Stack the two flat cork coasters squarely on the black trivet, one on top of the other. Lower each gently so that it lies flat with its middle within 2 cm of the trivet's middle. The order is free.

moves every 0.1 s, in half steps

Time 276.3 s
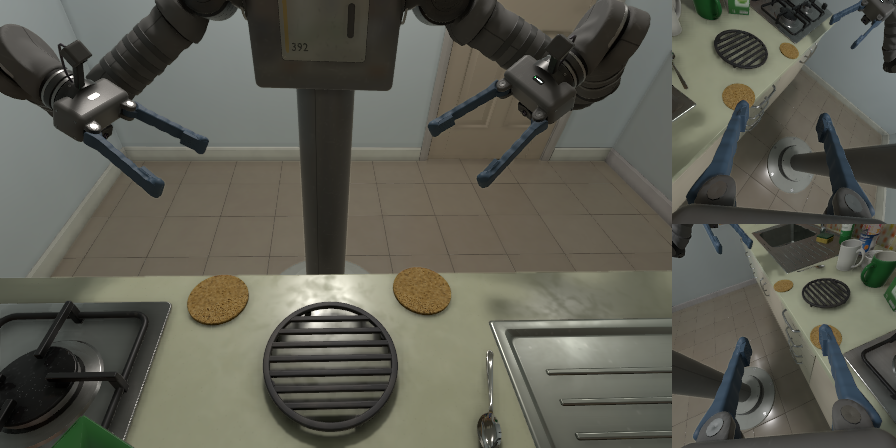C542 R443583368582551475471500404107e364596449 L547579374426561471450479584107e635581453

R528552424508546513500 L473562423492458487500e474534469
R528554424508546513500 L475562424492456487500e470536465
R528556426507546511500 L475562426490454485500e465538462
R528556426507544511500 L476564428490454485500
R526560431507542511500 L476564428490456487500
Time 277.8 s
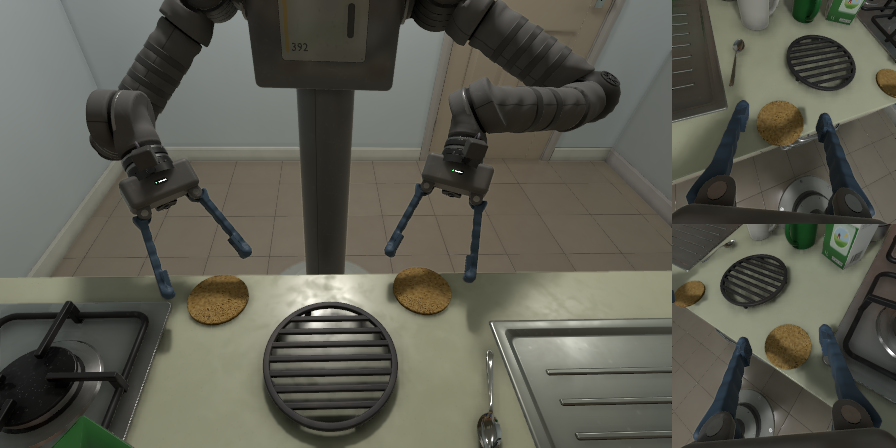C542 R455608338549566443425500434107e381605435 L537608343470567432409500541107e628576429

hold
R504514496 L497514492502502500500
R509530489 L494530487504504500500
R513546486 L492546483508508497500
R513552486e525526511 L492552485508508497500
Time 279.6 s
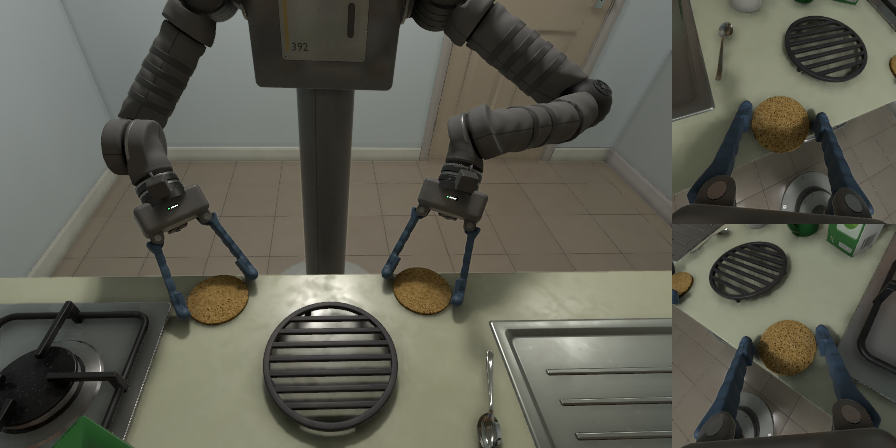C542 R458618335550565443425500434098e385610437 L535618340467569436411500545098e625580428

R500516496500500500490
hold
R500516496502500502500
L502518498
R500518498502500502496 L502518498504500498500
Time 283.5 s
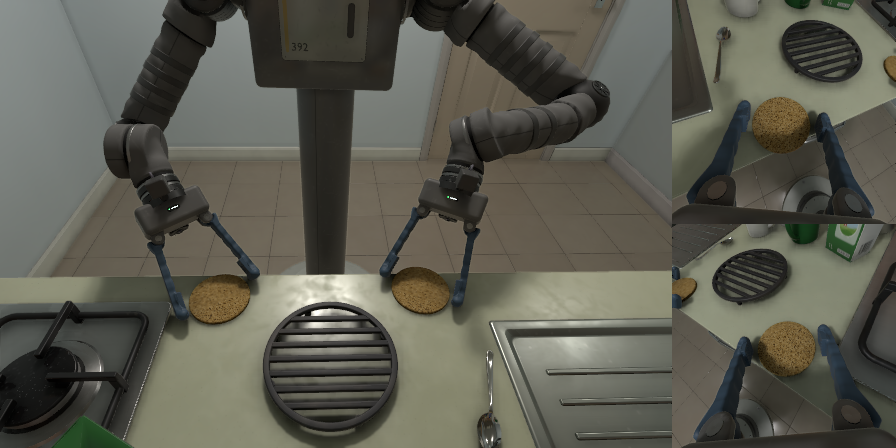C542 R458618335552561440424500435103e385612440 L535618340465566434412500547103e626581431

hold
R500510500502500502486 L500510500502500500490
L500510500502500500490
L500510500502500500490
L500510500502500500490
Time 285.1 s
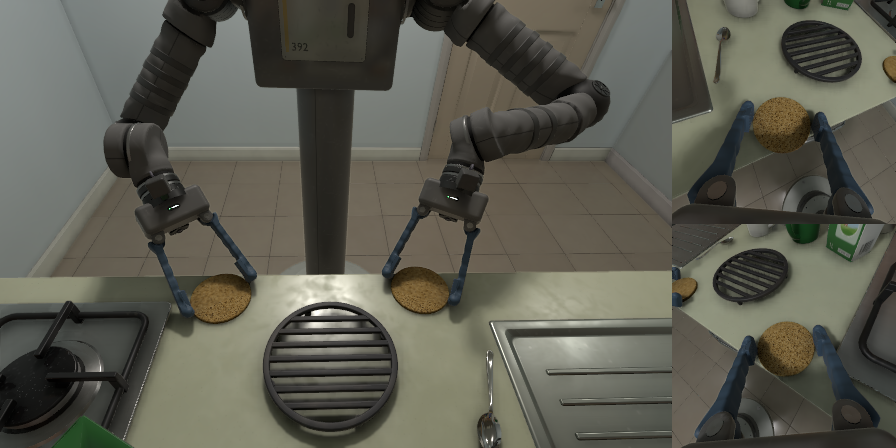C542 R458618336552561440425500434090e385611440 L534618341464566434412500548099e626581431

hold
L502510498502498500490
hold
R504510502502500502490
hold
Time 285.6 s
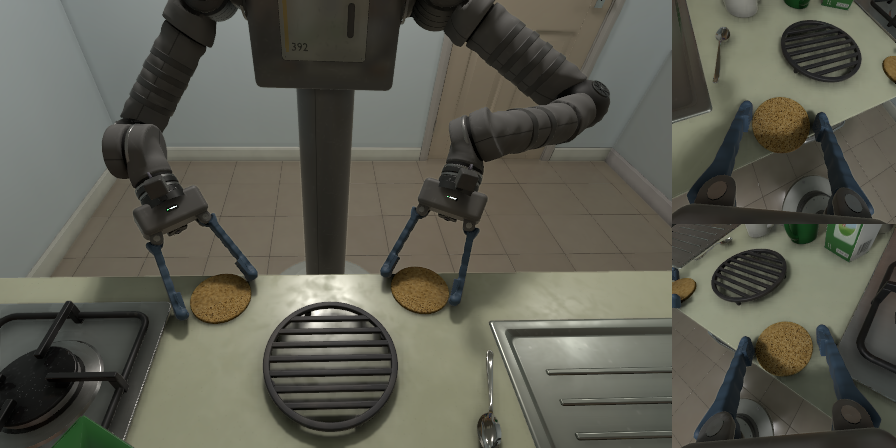C542 R457618335552561440424500435100e385611440 L535618340465566434412500547091e626581431

hold
hold
hold
R500510500500500500497
hold
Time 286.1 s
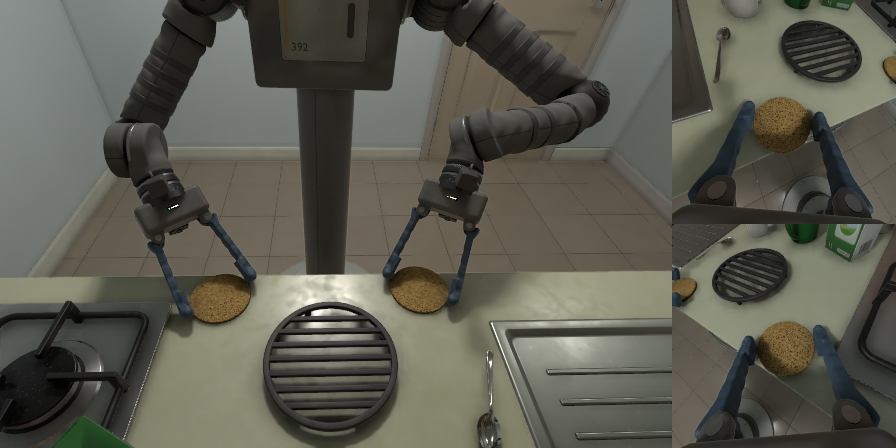C542 R458618336552561440424500435090e385611440 L535618340465566434412500547090e626581431

R500510500502500500496
R500510500502500502490
hold
R500510500502500502510
R500506500 L502506500
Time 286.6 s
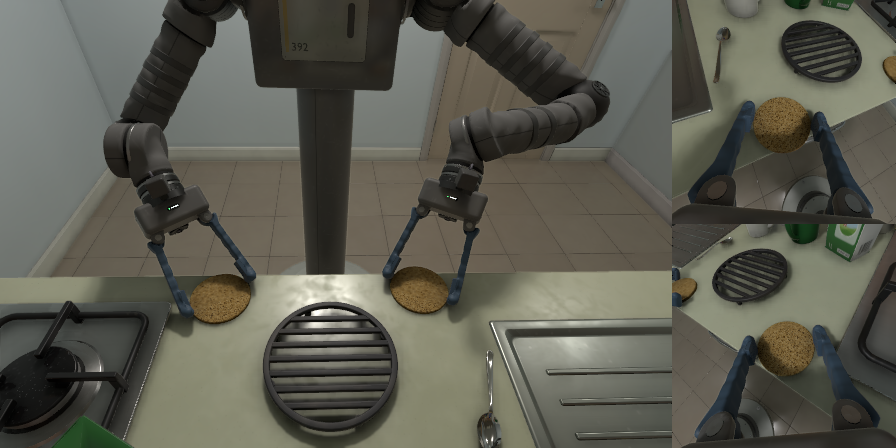C542 R458618336552561440424500435089e385611440 L535618340465566434412500547090e626581431

R500498500 L502498500
R500488500500500500490 L500488500
R500476498500500500490 L500476500
R504458498e499488478 L498460498
R506444495e498482468 L496444496
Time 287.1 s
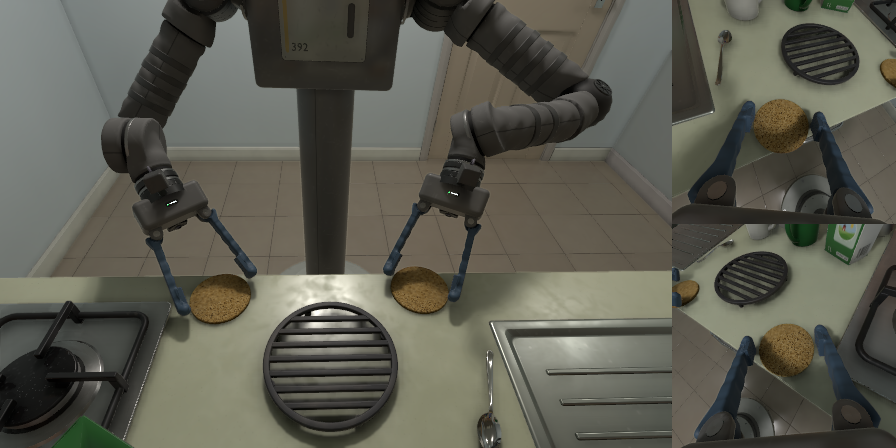C542 R458615335552561440424500435084e384610439 L535615340465567434412500547089e626580430

R507442495e500480466 L493442493
R507456495 L493456493
hold
L498490498
hold
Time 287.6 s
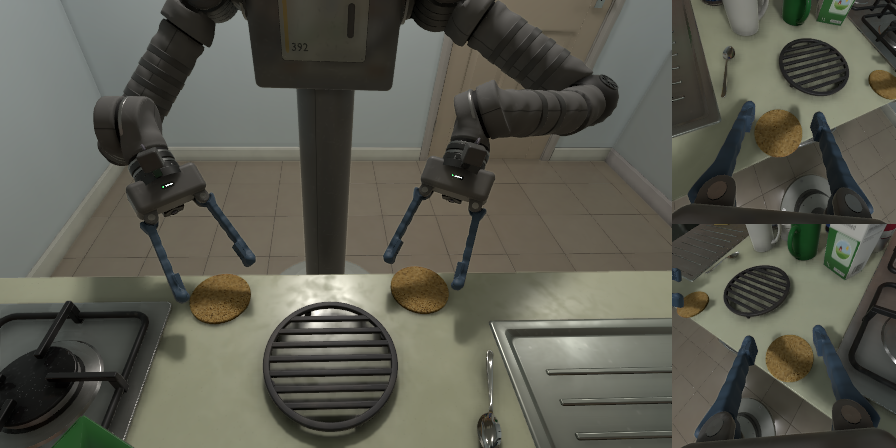C542 R459607335552562440424500435089e384607434 L534607339465567434412500547089e626577427

hold
R500500504500496500535 L502502502500504500517
R499502510500492500500 L503506506500508500500
R500510516500486502500 L505514507498516500500
R500518518498480502500 L503522508498524500500
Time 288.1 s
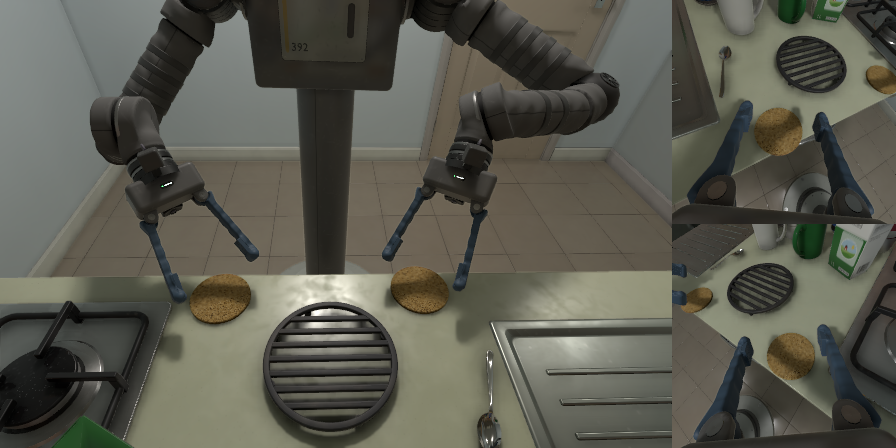C542 R459608336554562443428500431115e383607434 L534608340461566436414500552106e627577428

R500528516498472502500 L503530506498532500500
R501536512500468502500 L498534504498538500500
R501538508500464504500 L496534504496542500500
R503534506500462504500 L498532504496544500500
R500530504498460504500 L498526502496544500500
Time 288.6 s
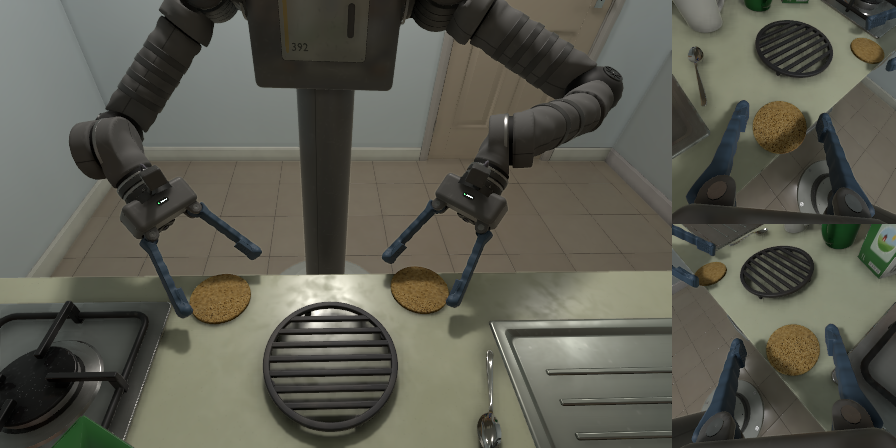C542 R460614338565563457446498416124e380605435 L534615341445566448432501573106e630575432

R500526504498460502500 L498522502496542500500
R500520504498464502500 L498518502496540500500
R502518504500468502500 L498514502496536500500
R500514502500474502500 L498512502498530500500
R500512502500480502500 L498510502498522500500
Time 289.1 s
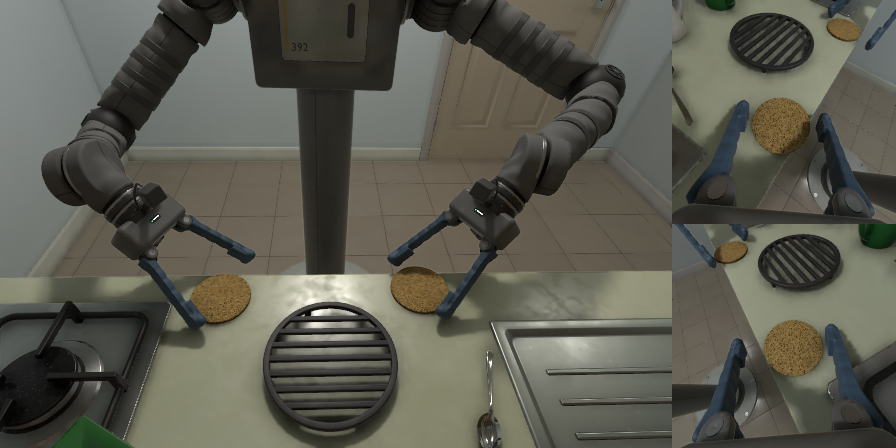C542 R460618339572564473467497406124e379601430 L533618342434564462453503588106e630574431

R500510502 L498510502
R500508502 L500508502500506500500
R500508500 L498510500
R500510500 L498510500
hold
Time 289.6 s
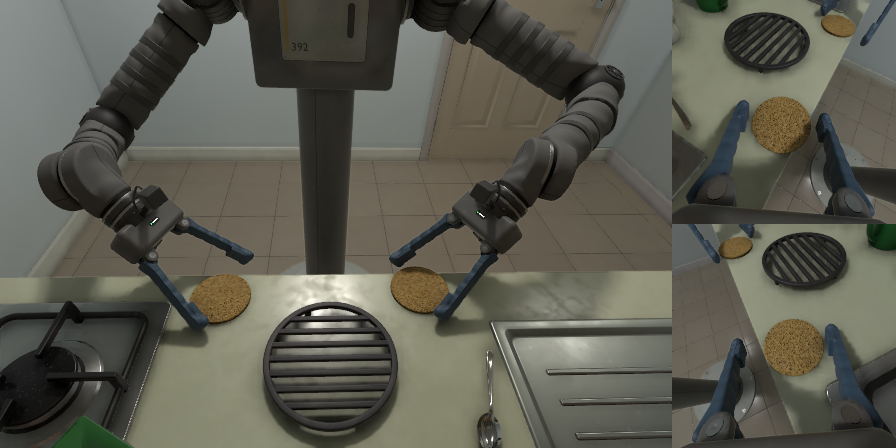C542 R460619339573564474471495405124e379600429 L534619342432564463456505590106e630574431

hold
R500510500502500500500 L498510500502502500500
R500510498500500500465 L498510500500502500483
hold
L498510500502500500500
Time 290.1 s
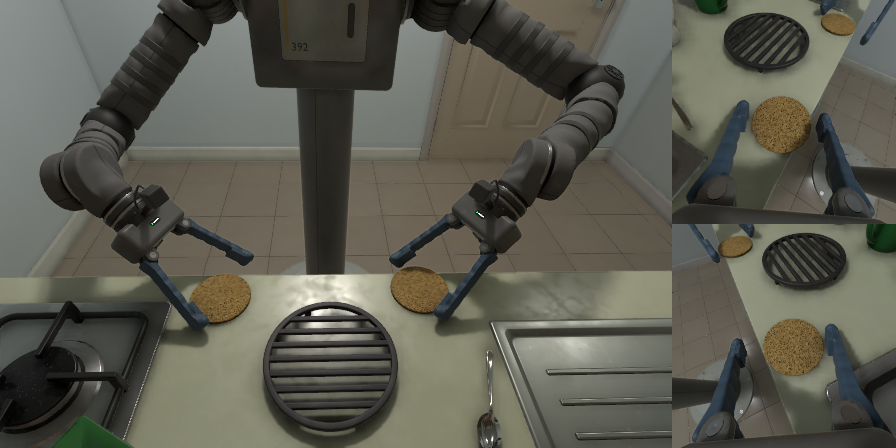C542 R459619339572563473471493405119e379600430 L534619342433564463456507590105e630574431

hold
R505510507 L494510505
L495512507504500502497
hold
hold
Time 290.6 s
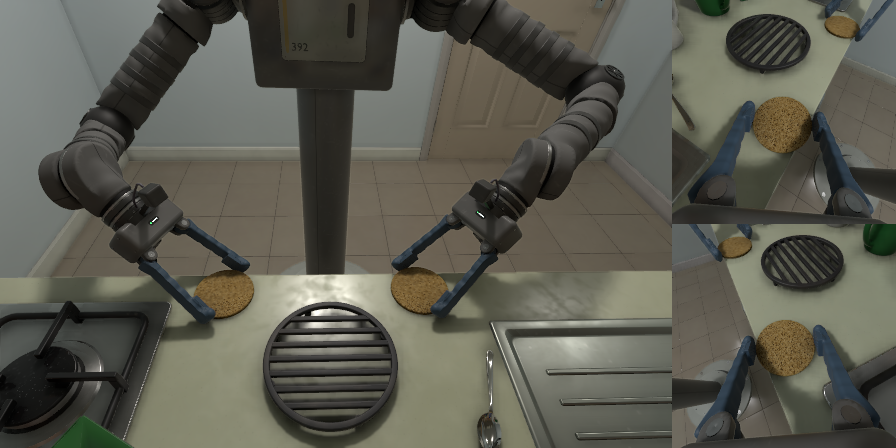C542 R459619339572563472471492405091e379600430 L534619341433563462456508590090e630574431

R502512504506500501497 L496510504
R502504504e506504497 L496502504504500500500
R502496504504500502500 L496494504
R504484504 L496484502502500500500
R504474500 L496472498
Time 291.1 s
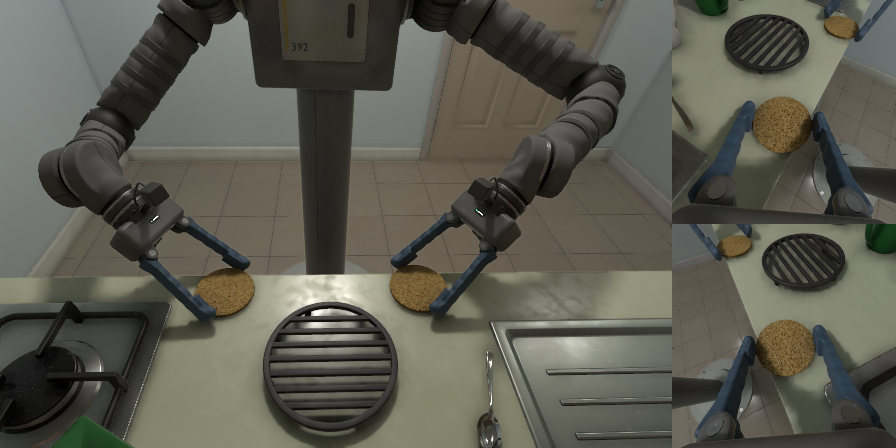C542 R460618339572564473471493405090e379600429 L533617342433564462456507590090e630574431

R509458495 L491458493
R515450490 L487452489
R521454488 L482454484
R521464486 L482466484
R515480490 L486480487
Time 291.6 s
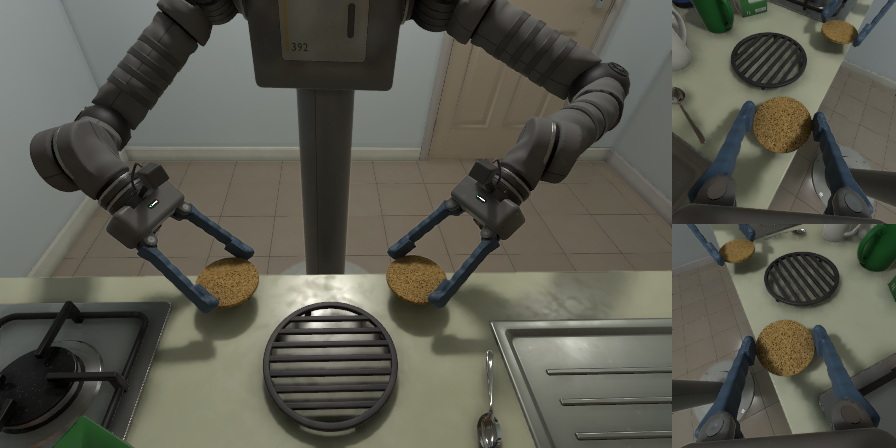C542 R463609337572564474471494405090e380597424 L530609339433564462456507590090e629572427

hold
hold
hold
hold
L486498487500502500500
L469494473
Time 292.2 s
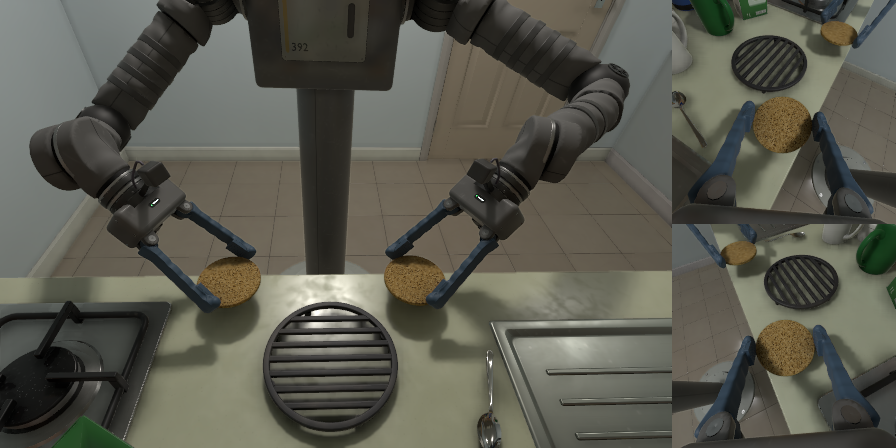C542 R464609337572564474471494405090e381596423 L529609338433564463456507590090e628572426

L442490448502504500500
L420488431502506500500
L404486416502506500500
L397488409502506500500
L399494411502506502500
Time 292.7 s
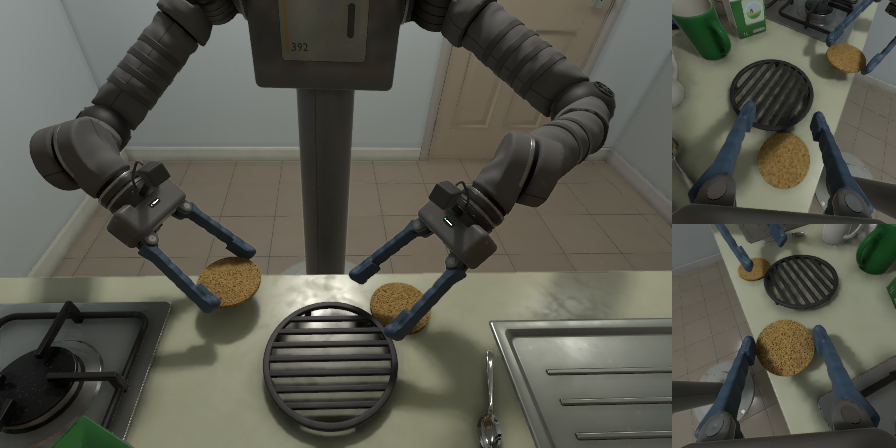C542 R464609337572564474471494405090e381596423 L512606323431564467460505592088e613574410

L428498436
L460502466
hold
L498500496
hold
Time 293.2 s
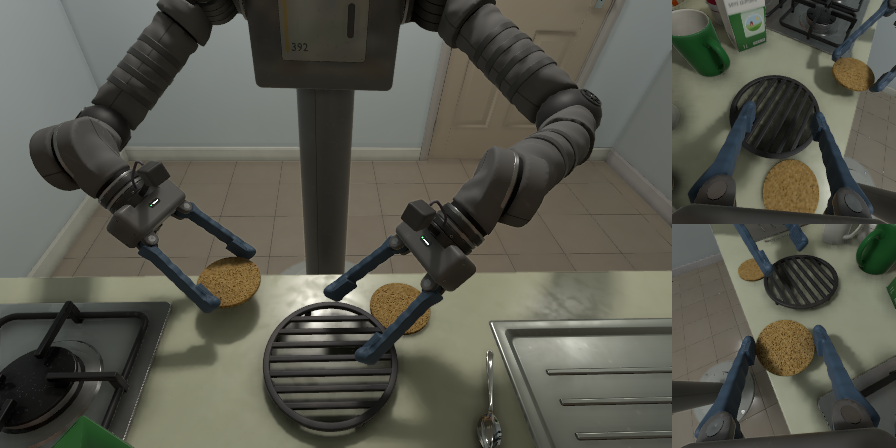C542 R464609337572564474471494405090e381596423 L505606317430564468462504592088e603574402

hold
R509500495 L511500509500500500518
R519498488 L525498521502500500500
R537496476 L549498541
R550496464 L567498557504500502500
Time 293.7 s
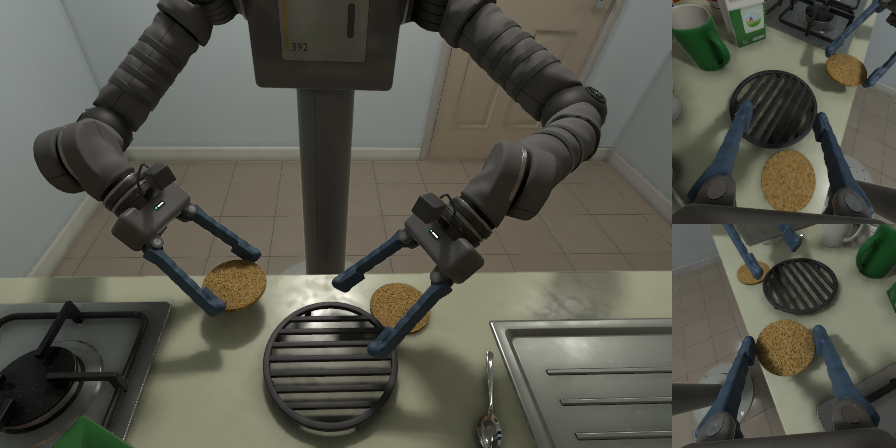C542 R467608334572564474471494405090e383596421 L510606320430564468461504592106e606574404

R565496454 L580502565504500504500
R575494449 L580506567506500503500
R580496447 L567510557
R580498445502500500500 L547512541
R580500445e578488445 L527510523
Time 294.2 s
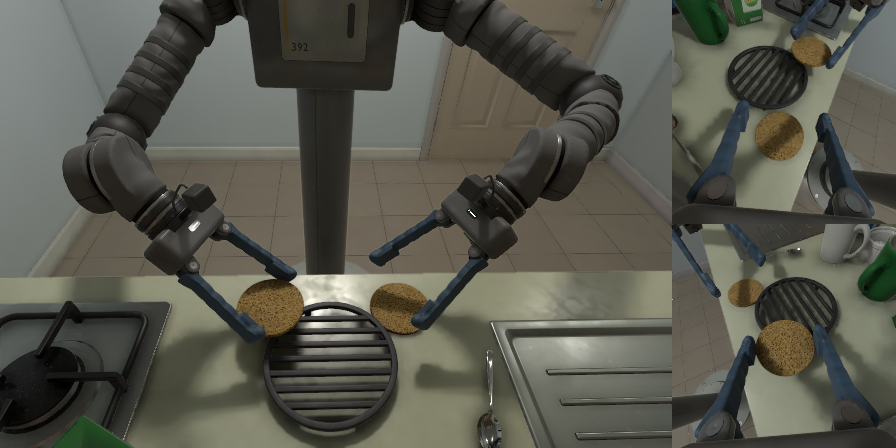C542 R481608325572564474471494404090e395594410 L523607331430564470461501592106e620574416

R580500445e583486448
R582502444502502500500 L504502504
R580506445502502500500
R571514452
R556520461
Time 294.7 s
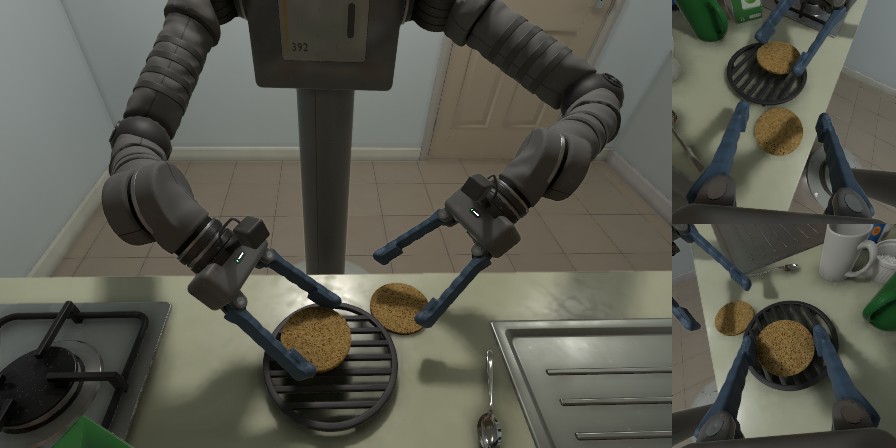C542 R498609313572565476471496404090e412590400 L524608333430564470461501592106e621573418

R537526474
R522528485
R511524493
R504518498
hold
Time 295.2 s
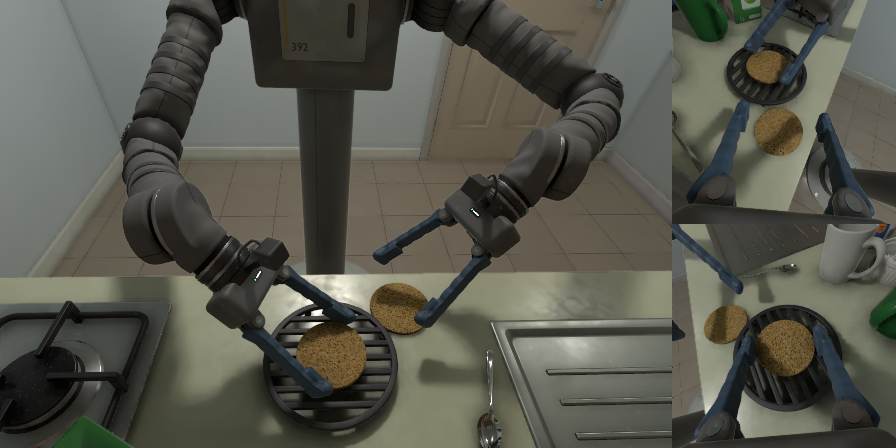C542 R502613310572564475471496404090e417590398 L524608333429564470461501592106e621573418

R500510500
R500510500500500500500
hold
hold
hold
R500506500502500500500 L502514500
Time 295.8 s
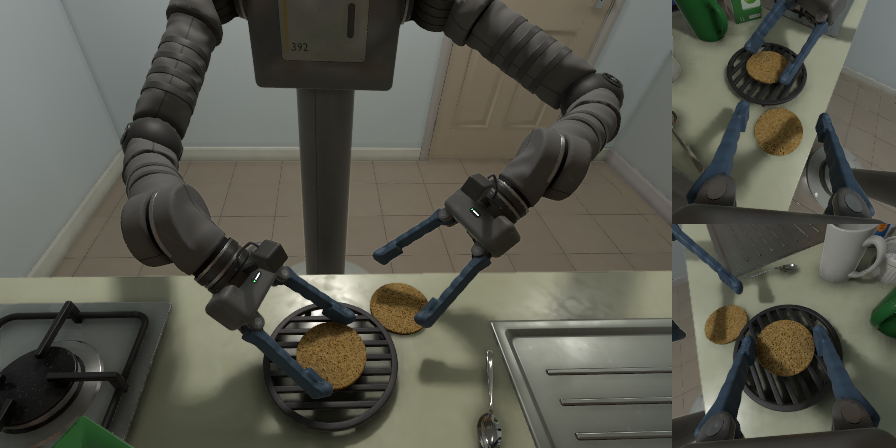C542 R502613310573564476471497404090e417590398 L524608333429564470461501592106e621573418

R500506500506500499500 L502528500
L502542500
R500504502502500500513 L500544500
L500540500
L500532500
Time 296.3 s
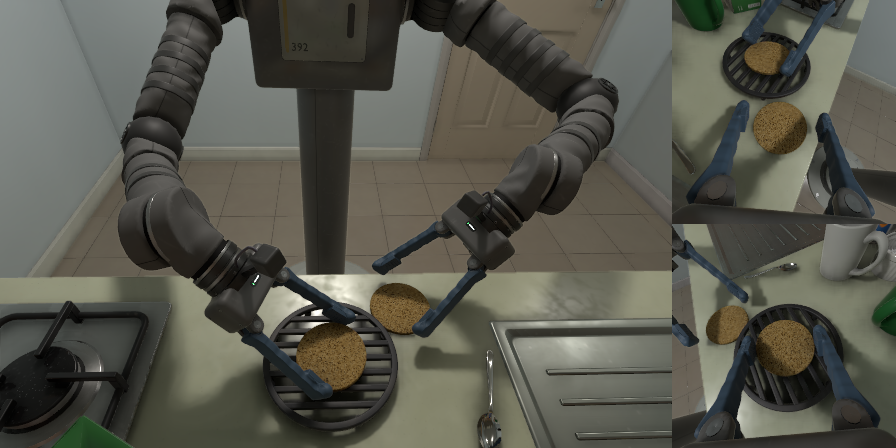C542 R502613310573564478471500404097e418589398 L524615333429564470461500592106e621576419

L500524500
L500518502
L497510506
R498500500 L494504515
R490488501 L489504525
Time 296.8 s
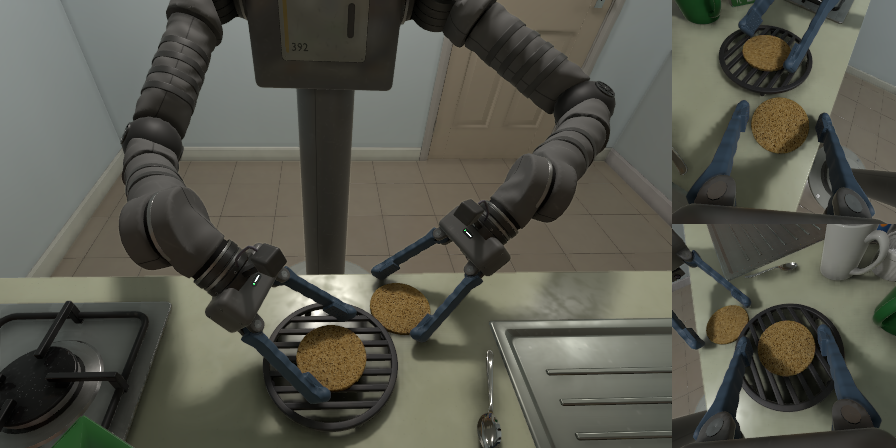C542 R502613310573564478471500404103e418589398 L524618333429564470461500592106e620578420

R479474506 L486504534
R453452515 L484506536
R428440524e437490511 L484510534496500498500
R403436533502500502500e420488519 L485512530494500497500
R390440539 L489516525494500497500
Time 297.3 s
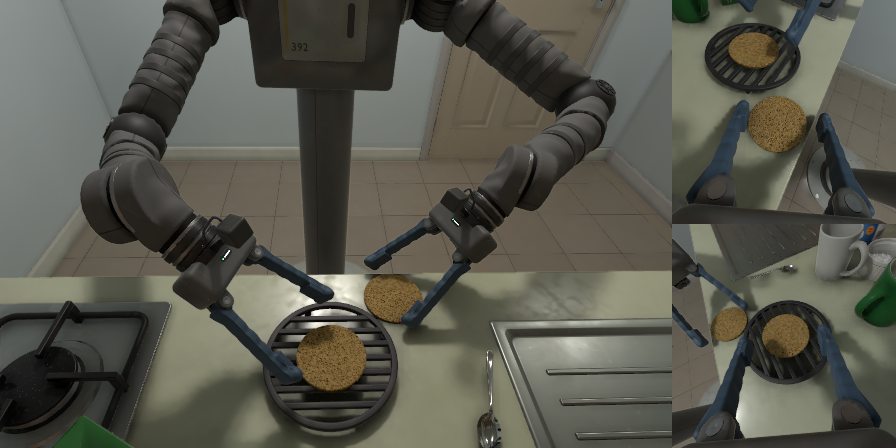C542 R492605314573565477470500405103e409588400 L522618339430564468461503592106e623578422

R382448542502500504500 L492516517496500496500
R380454544 L495516511498500498500
R380460544502498504500
R386464541e418482540
R405472535e435484534
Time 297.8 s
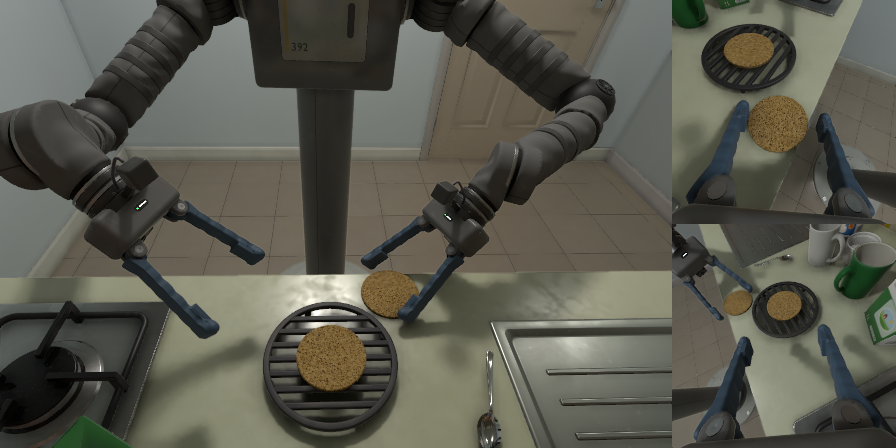C542 R468595322571566477470500405103e389584407 L521619341431564465461509592107e623578424

R429480526502498502500e453490528
R458488517
hold
hold
hold
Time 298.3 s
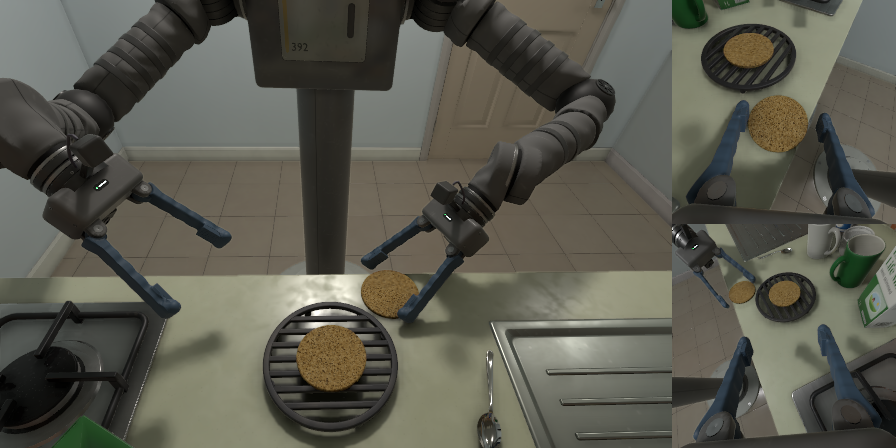C542 R459592326571567479471500404103e383583410 L521619341431564465461509592107e623578424

hold
L497510506
L495510509506500501482
hold
L495510509
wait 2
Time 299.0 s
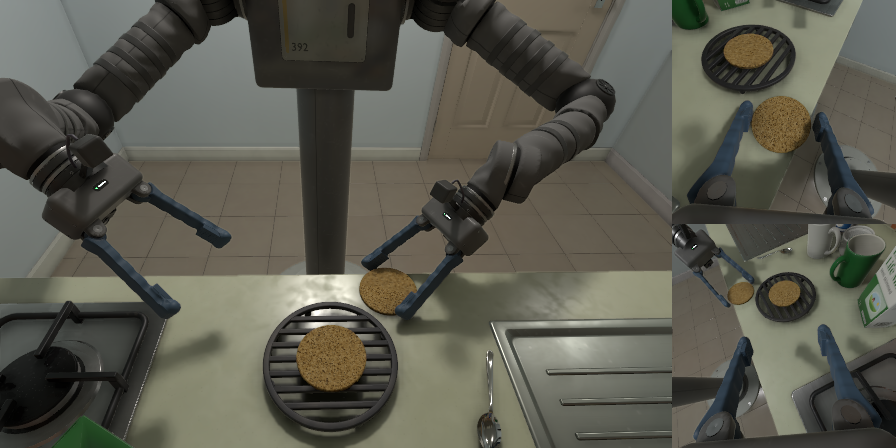C542 R459592326571567479471500404103e383583410 L521619341431563464461509592091e624578424

hold
L497512506506500501500
L498504504504500500500
L498496502502500500500
L500484500
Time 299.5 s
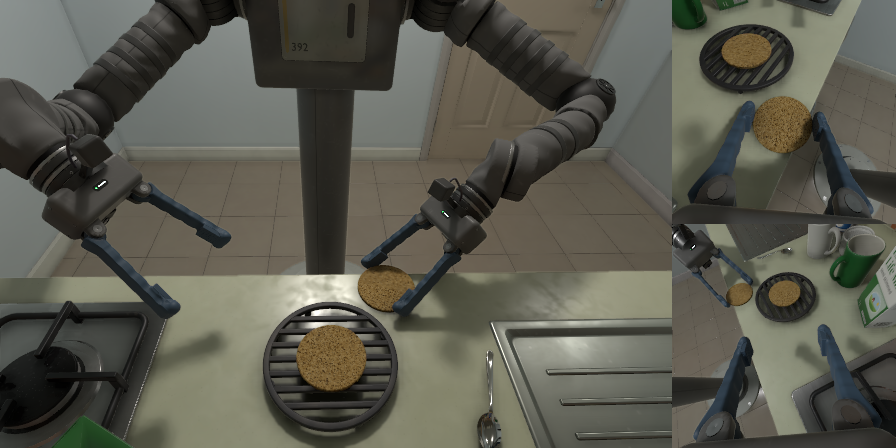C542 R458592326571567479471500404103e383583410 L520619342432564465461509592090e624578424

L498472496500500500500
L495456491500500500500
L488448485
L484452480
L484466480
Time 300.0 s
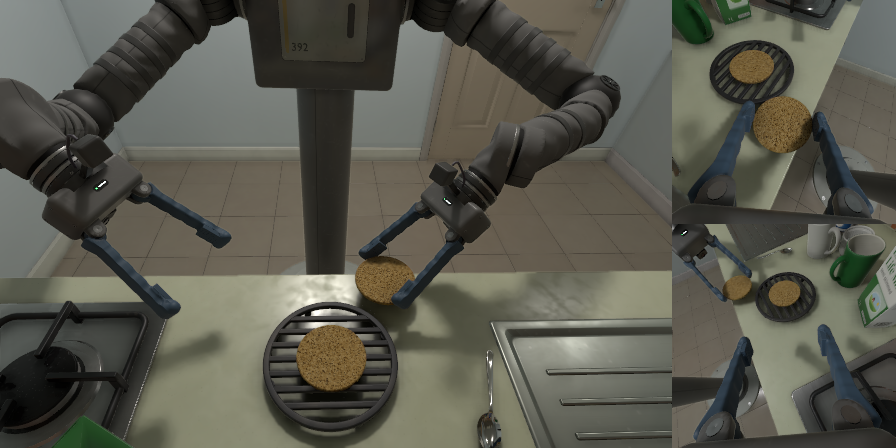C542 R459593326571567479471500404103e383583410 L518610340432564465461509592090e623576421

L488480485
hold
L498496496
hold
hold
hold
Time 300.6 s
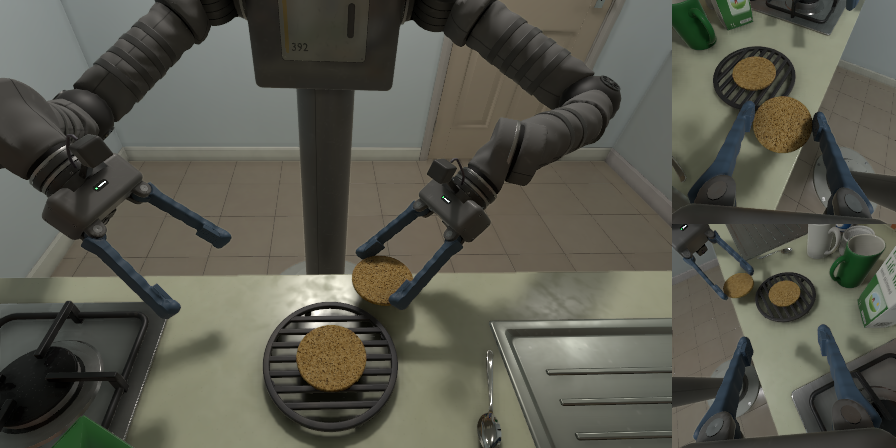C542 R459592326571567479471500404103e383583410 L517609338432564465461509592090e621575419

L493500491
L486498479
L471496461
L462494446
L452492431
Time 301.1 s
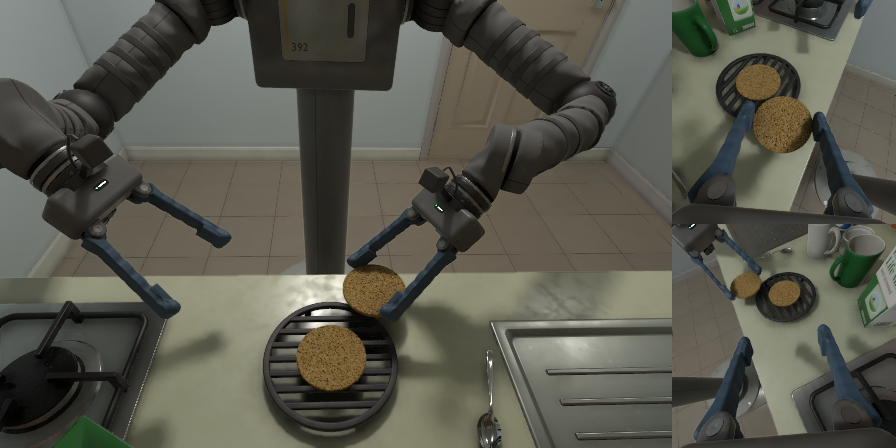C542 R459593326571567479471500404103e383583410 L513608332432564465461509592090e617576415

L445492422502500500500
L442494416502500502500
L440498416504500502500
L447506424
L454514435502498502500
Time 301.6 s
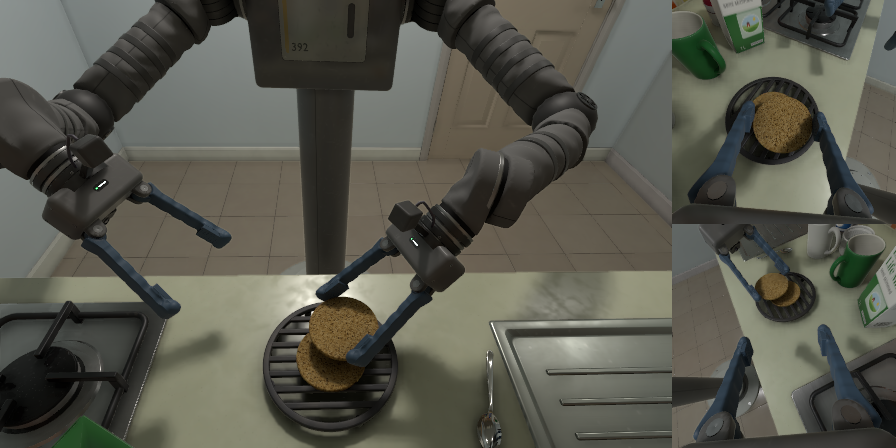C542 R459593326571567479471500404103e383583410 L501608315431564467462506592090e601575401

L469522453
L481526472
L490524487500498500500
L497520494
L500512498
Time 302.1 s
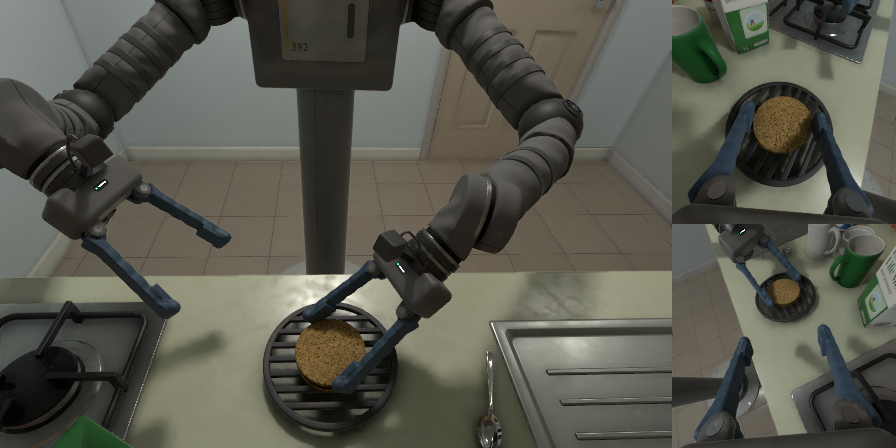C542 R459592326571567479471500404103e383583410 L498612310431564467461505592090e594577398

hold
hold
L500502500500500500514
hold
hold
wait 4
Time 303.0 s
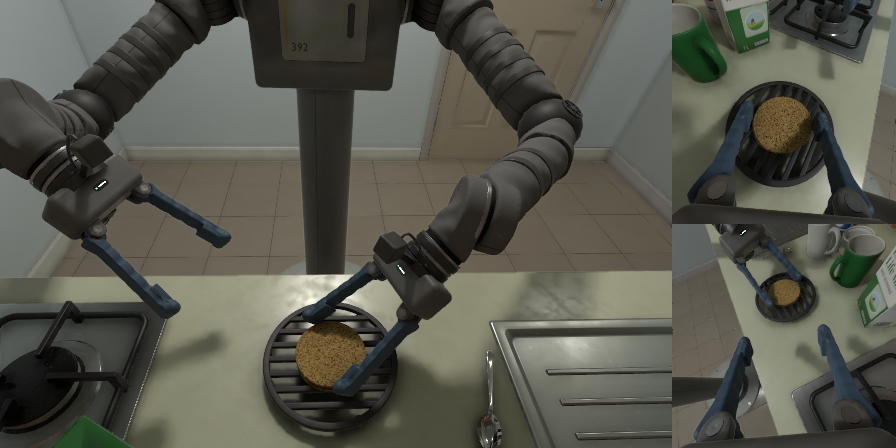C542 R459593326571567479471500404103e383583410 L498613310431564467461505592104e594577398

hold
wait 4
L500498502
L509486505
L521468510
L548446519500500500500
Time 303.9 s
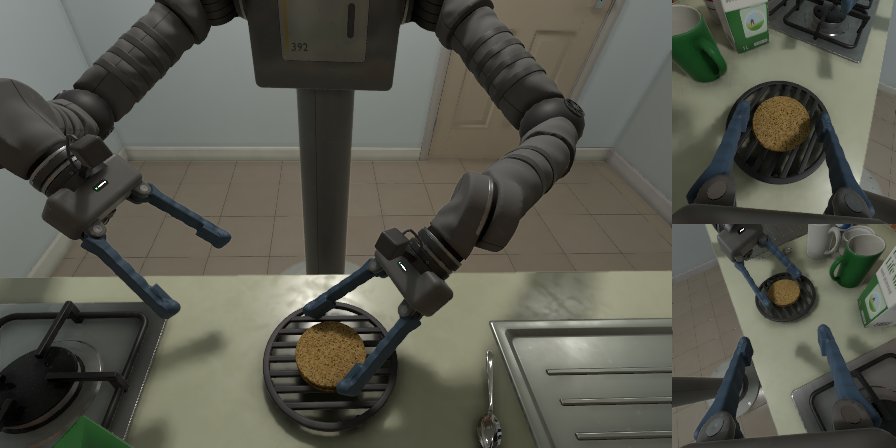C542 R458593326571567479471500404103e383583410 L499611311431564467461505592104e596577398

L574434530502500500500
L597430541504500500500
L610436550508500499500
L617444553508502499500
L615452553508502499500
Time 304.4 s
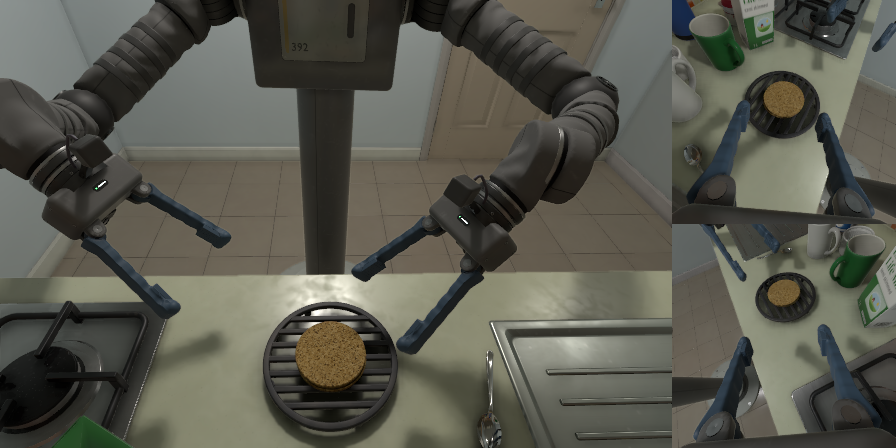C542 R458592326571567479471500404103e383583410 L515599318431565468460504592104e612569406

L598462545506502499500
L574474534506502499500
L545486521
hold
hold
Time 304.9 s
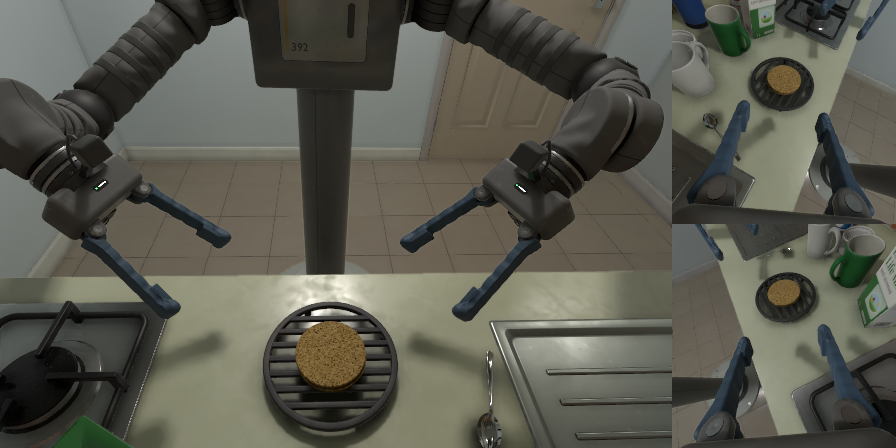C542 R459593326571567479471500404103e383583410 L532593326431567471461500592104e621565414

L502500500
hold
hold
hold
hold
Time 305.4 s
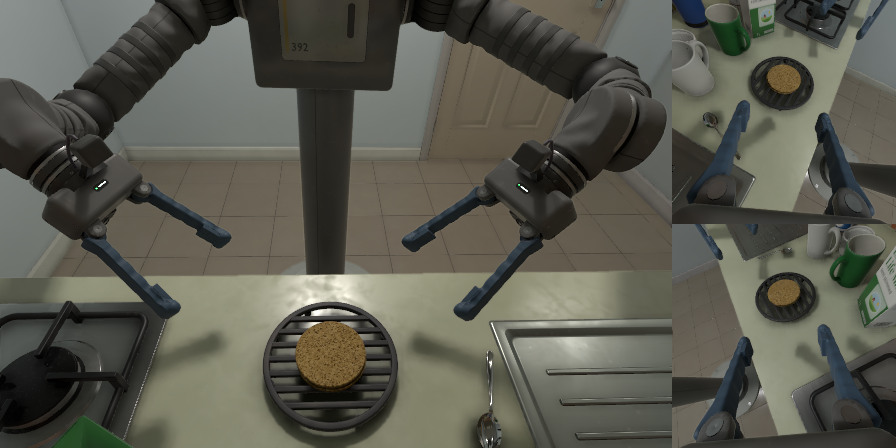C542 R459593326571567479471500404103e383583410 L532593326431567471461500592104e621565414

hold
hold
hold
hold
hold
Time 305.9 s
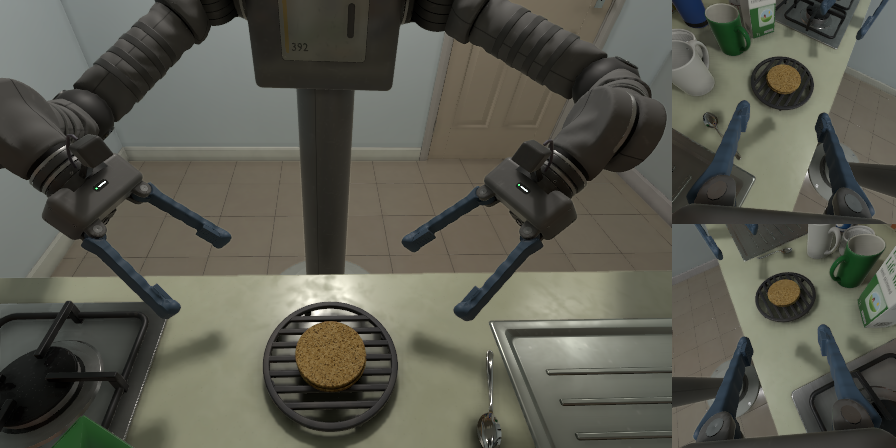C542 R459592326571567479471500404103e383583410 L532593326431567471461500592104e621565414

done
